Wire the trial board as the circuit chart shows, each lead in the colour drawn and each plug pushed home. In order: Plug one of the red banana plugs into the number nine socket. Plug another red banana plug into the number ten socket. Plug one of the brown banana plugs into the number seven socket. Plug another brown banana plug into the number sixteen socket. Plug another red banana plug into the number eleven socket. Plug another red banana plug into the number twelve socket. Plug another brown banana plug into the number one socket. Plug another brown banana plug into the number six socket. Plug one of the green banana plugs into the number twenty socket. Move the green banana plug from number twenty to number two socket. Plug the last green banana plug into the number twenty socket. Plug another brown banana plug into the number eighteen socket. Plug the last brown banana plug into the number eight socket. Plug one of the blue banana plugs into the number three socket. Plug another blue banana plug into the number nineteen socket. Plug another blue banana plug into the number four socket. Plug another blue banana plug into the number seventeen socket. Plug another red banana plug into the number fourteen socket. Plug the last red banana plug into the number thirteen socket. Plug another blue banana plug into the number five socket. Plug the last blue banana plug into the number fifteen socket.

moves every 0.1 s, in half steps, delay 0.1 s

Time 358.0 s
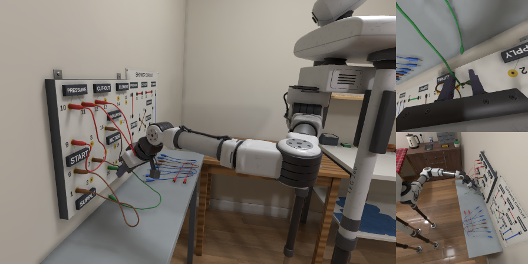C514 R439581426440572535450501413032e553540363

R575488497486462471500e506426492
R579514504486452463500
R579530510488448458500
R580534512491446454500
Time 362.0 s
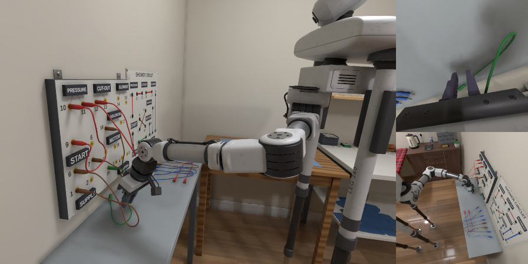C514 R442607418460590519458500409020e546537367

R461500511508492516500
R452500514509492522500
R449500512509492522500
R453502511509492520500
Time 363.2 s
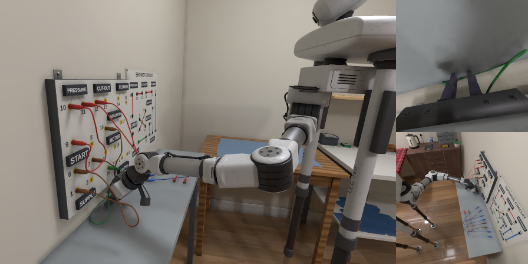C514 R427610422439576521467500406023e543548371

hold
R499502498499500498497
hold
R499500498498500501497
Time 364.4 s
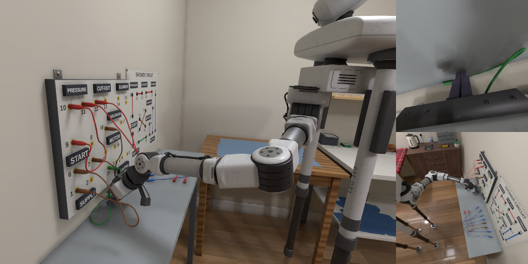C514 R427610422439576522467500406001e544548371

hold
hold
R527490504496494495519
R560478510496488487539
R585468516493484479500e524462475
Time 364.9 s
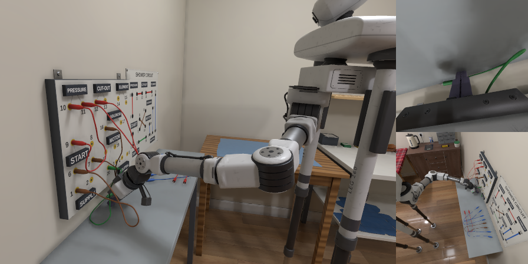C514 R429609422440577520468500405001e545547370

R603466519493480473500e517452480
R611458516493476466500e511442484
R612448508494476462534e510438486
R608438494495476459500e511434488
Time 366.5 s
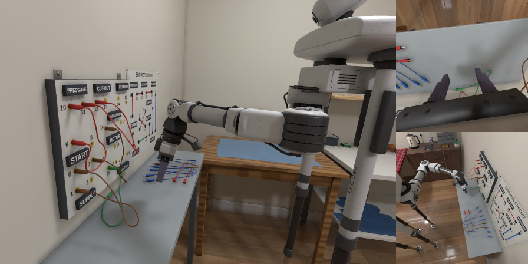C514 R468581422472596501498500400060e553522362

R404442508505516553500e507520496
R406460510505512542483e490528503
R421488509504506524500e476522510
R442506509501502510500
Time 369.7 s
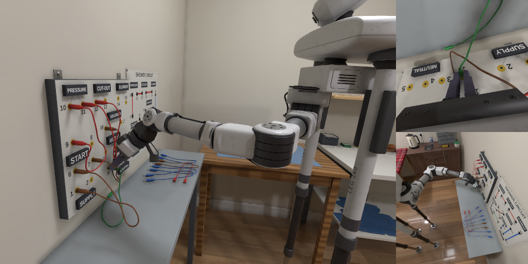C514 R428578426435576509486500401010e541533370

R532500496
R532500496
R534500495e526494483
R556492496e537488477
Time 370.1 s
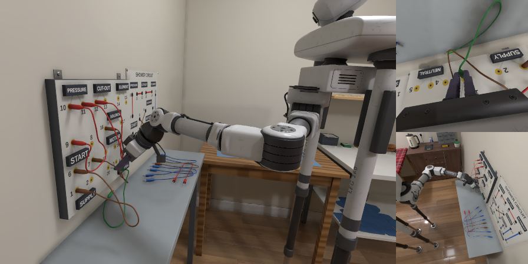C514 R434578426436576509486500401010e546534367

R574482501499500498500e548486472
R575458524e534474481
R564434548e510462492
R554416562
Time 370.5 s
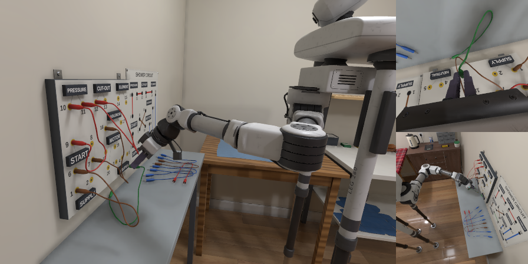C514 R448573427436576509486500401010e554530362

R542406564e481440513
R528396554e477434518
R514388544e477436520
R502382533e478434524
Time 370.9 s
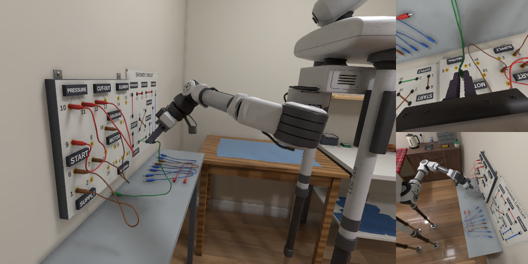C514 R458553440436576509487500401010e551518364

R494380525e480434528
R490380522e482436529
R490380522e483438531
R490380520e482440535
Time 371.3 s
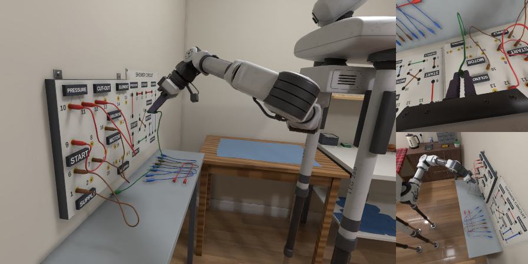C514 R457527445436577509486500401010e546504370

R490384520e483444537
R493408517e477470533
R496436512e474494523
R496466506e481504513
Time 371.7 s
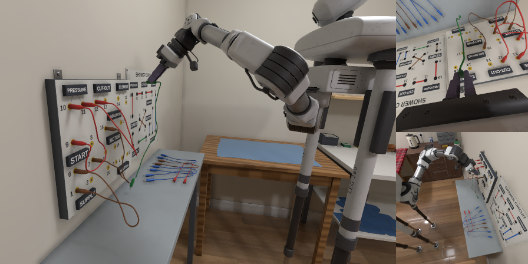C514 R455503449437577509486500401010e542493377

R496486501e493500504
hold
hold
R500500500
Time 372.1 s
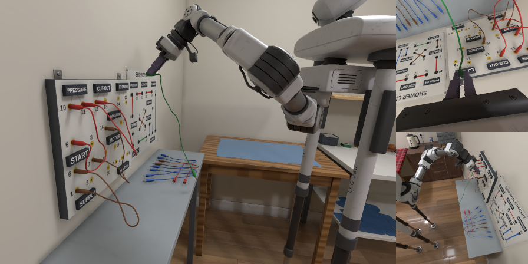C514 R454498450436577509487500401010e539493379

hold
R500500500
hold
hold
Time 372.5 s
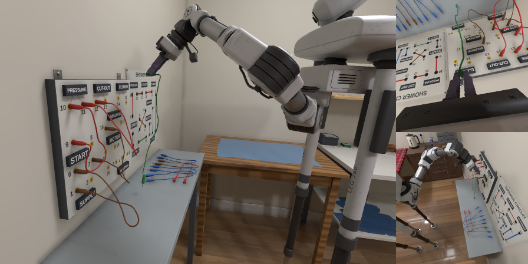C514 R454498450436577509487500401010e539493379

hold
hold
hold
hold
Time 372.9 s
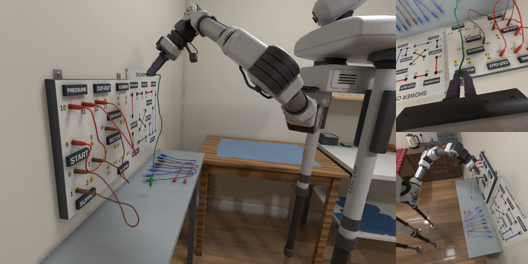C514 R454498450436577509487500401010e539493379

hold
hold
hold
hold
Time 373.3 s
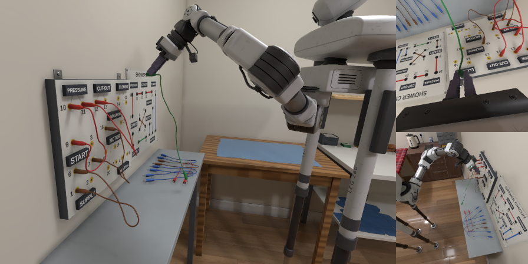C514 R454498450436577509487500401010e539493379

hold
hold
hold
hold
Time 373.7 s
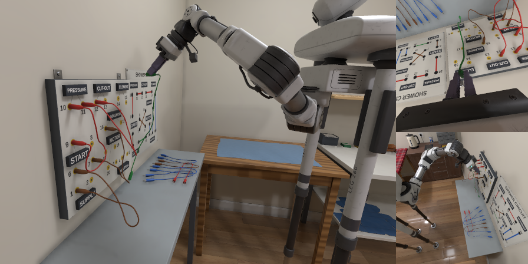C514 R454498450436577509487500401010e539493379

hold
hold
hold
hold
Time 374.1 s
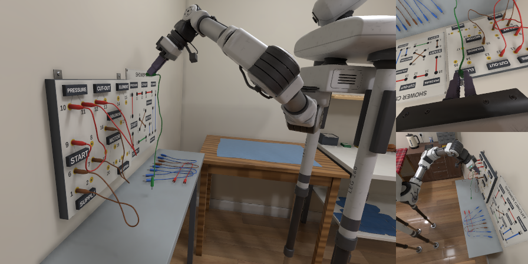C514 R454498450436577509487500401010e539493379

hold
hold
hold
hold
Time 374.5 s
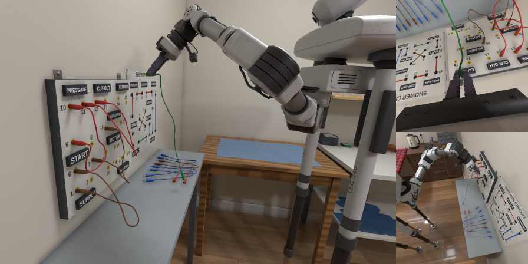C514 R454498450436577509487500401010e539493379

hold
hold
hold
hold
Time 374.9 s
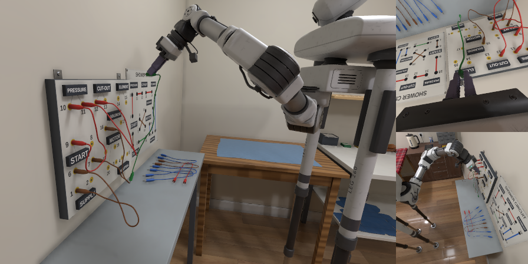C514 R454498450436577509487500401010e539493379

hold
hold
hold
hold
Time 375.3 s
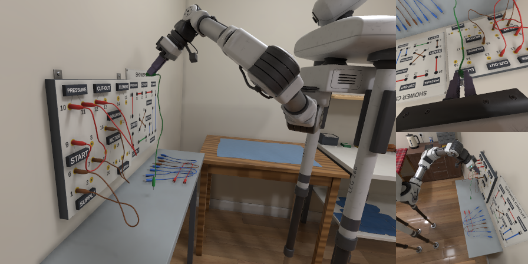C514 R454498450436577509487500401010e539493379

hold
hold
hold
hold
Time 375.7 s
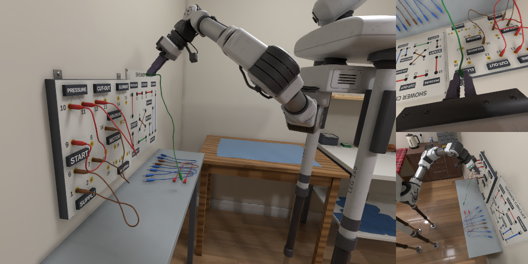C514 R454498450436577509487500401010e539493379

hold
hold
hold
hold
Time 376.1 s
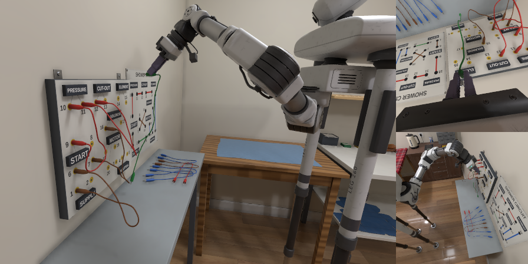C514 R454498450436577509487500401010e539493379

hold
hold
hold
hold
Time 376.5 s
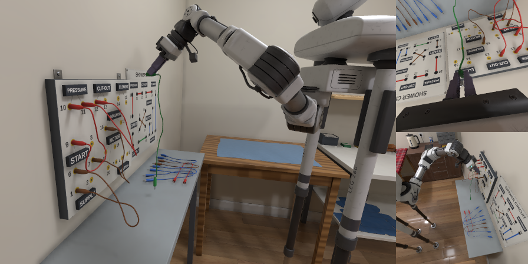C514 R454498450436577509487500401010e539493379

hold
hold
hold
hold
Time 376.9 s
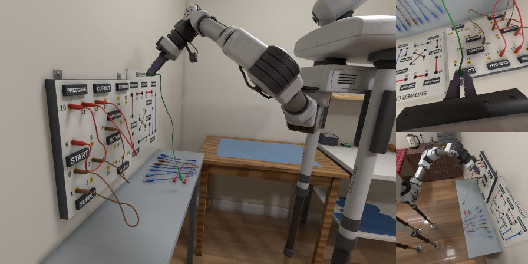C514 R454498450436577509487500401010e539493379

hold
hold
hold
hold
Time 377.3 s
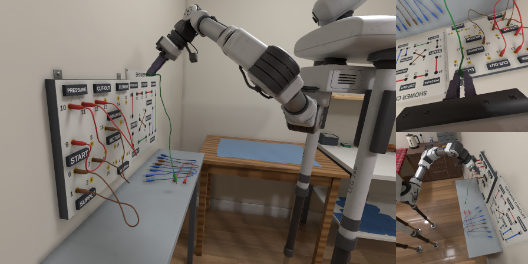C514 R454498450436577509487500401010e539493379

hold
hold
hold
hold
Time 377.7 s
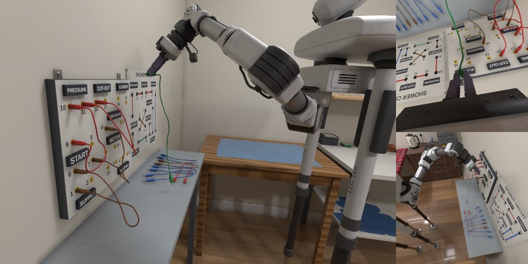C514 R454498450436577509487500401010e539493379

hold
hold
hold
hold
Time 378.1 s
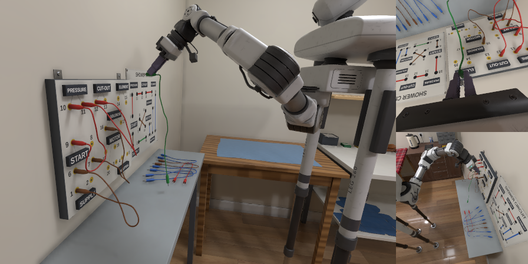C514 R454498450436577509487500401010e539493379

hold
hold
hold
hold
